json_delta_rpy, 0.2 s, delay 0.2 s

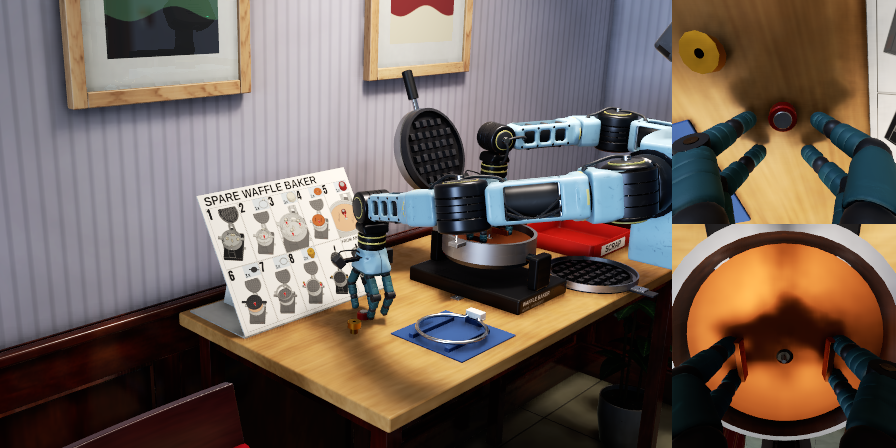R 499 -3 135, 0 0 -100, -1 -100 0, 85, tips 18 -50 131, 19 51 131, -19 51 132, -19 -50 131. L 566 329 24, 0 0 -100, 96 -29 0, 49, tips 18 32 131, 19 -33 131, -19 -26 131, -19 25 131. Base. Camera -495 1502 664, 68 -68 -28, -71 -71 1

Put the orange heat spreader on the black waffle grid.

{"right": {"position": {"x": -3.3, "y": -5.5, "z": 22.1}, "grip": 0.63}, "left": {"position": {"x": -4.2, "y": -11.8, "z": 41.4}, "rotation": {"roll": 0.0, "pitch": 0.2, "yaw": 10.2}, "grip": 0.32, "thumb": {"thumb_x": 0.0, "thumb_y": -1.0, "thumb_z": 0.0}, "index": {"index_x": 0.0, "index_y": 1.3, "index_z": 0.1}, "ring": {"ring_x": 0.0, "ring_y": -0.9, "ring_z": -0.1}}}
